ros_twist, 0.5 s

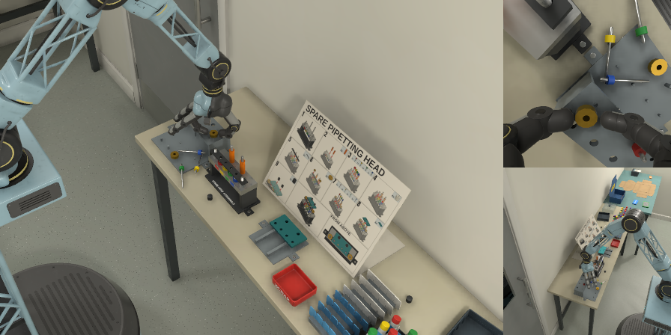R 673 -44 76, -2 3 -100, -70 71 3, 30, tips 0 -28 158, 30 124 157, 0 26 160, -30 124 157. Base. Camera -86 -1351 1509, 39 57 -72, 82 -57 0

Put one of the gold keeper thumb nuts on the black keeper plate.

twist: {linear: {x: 0.001, y: 0.000, z: -0.001}, angular: {x: 0.00, y: 0.00, z: 0.00}}
gripper: {position: 0.020}
thumb: {thumb_x: 0.000, thumb_y: 0.011, thumb_z: 0.000}
index: {index_x: 0.000, index_y: 0.000, index_z: 0.000}
middle: {middle_x: 0.000, middle_y: -0.010, middle_z: 0.000}
ring: {ring_x: 0.000, ring_y: 0.000, ring_z: 0.000}
cmd_vel: {linear: {x: 0.000, y: 0.000}, angular: {z: 0.000}}
